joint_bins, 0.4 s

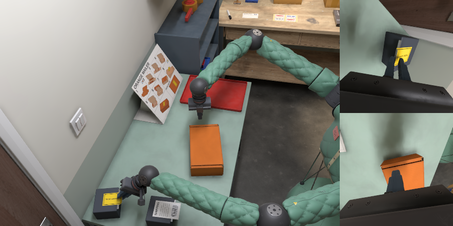R joints 113 38 -102 95 -72 91 -36, 813 -156 151, 0 0 -100, -100 -2 0, 0. L joints 101 27 -104 56 -106 51 -47, 1181 264 94, 70 6 -71, 71 5 71, 12. Torso joints 451. Base. Camera 817 922 1320, 10 -69 -72, -99 -4 -10

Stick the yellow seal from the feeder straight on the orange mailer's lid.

128 128 128 128 128 128 128 0 128 128 128 128 128 128 127 11 128 128 128 128
